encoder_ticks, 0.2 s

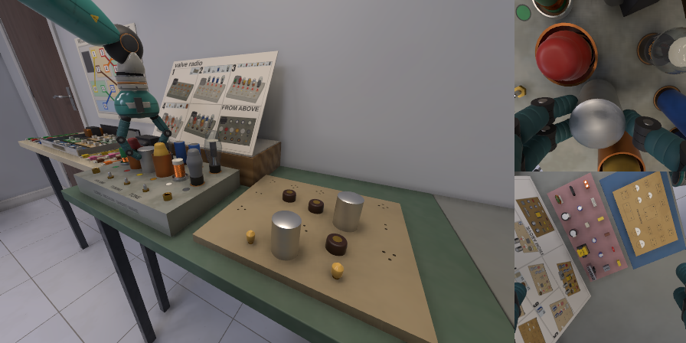R joints -27 111 70 116 -58 105 132, 297 -366 333, 0 1 -100, 0 100 1, 126, tips 0 -75 146, 12 74 147, -12 74 147. L joints 72 121 -93 101 -69 58 -16, 269 614 92, 0 1 -100, 100 -10 0, 34, tips 0 25 144, 12 -27 145, -12 -26 145. Torso joints 466. Base. Head 49 23. Camera 168 69 235, 61 69 -39, 75 -66 0
1746,3311,2842,3366,1387,3247,3550,126,0,-75,146,12,74,147,-12,74,147,2864,3428,993,3200,1259,2712,1870,34,0,25,144,12,-27,145,-12,-26,145,466,0,0,2048,2602,2309

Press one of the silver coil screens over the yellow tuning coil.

1747,3312,2844,3366,1388,3248,3552,126,0,-75,146,12,74,147,-12,74,147,2862,3425,988,3199,1262,2703,1865,19,0,-5,131,12,-1,137,-12,-1,137,466,0,0,2048,2602,2309
